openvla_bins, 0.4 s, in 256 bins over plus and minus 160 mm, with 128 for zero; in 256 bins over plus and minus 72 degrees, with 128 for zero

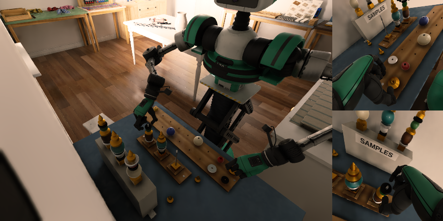R -87 79 793, 15 87 47, -76 40 -51, 26, tips 16 18 107, 16 75 108, 7 43 71, -10 41 61, -22 40 55. L 295 241 718, -10 56 82, 98 -10 18, 30, tips 16 -16 107, 16 -78 107, 6 -43 74, -10 -40 66, -22 -39 60. Base. Camera 702, 1 -76 -66

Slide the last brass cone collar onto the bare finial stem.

146 114 119 130 124 127 70 128 128 128 128 128 128 128 128 129 128 127 131 128 128 130 128 127 128 128 129 128 78 128 128 128 128 128 128 128 128 128 128 128 128 128 128 128 128 128 128
